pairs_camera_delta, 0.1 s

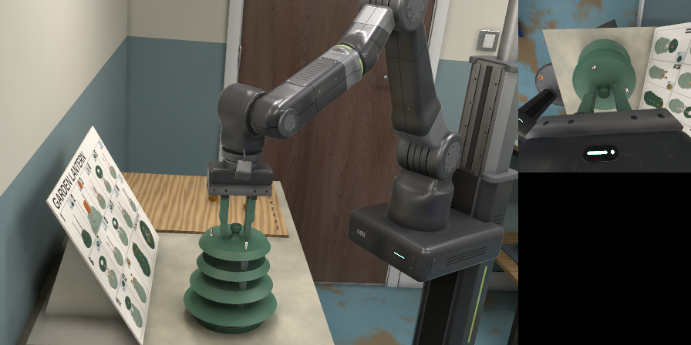R -42 101 1134, -9 94 34, -98 -3 -17, 32. Base. Camera 1478, 9 -94 -34

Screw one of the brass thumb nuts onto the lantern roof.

position x=+1 y=-12 z=-5 | base forward=+0 left=+0 turn_left=+0.0
